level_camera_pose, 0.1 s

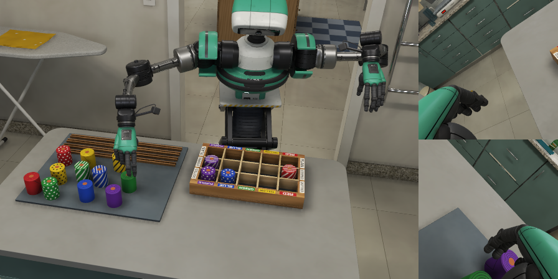R -245 942 1250, 0 100 1, 8 1 -100, 70, tips 15 4 124, 23 89 125, 6 89 126, -10 40 66, -21 39 59. L 576 764 1430, 0 100 0, 0 0 100, 96, tips 15 12 123, 21 -106 124, 4 -106 125, -13 -107 122, -28 -104 102. Base. Camera 1057, 1 55 83, 100 -2 0
R439735563500600501508501400070t500500500i500500500m500500500r500500500l500500500 L644691607500600500500500600096t500500500i500500500m500500500r500500500l500500500 B500500500

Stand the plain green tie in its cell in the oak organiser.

R435739562500600501510501401071
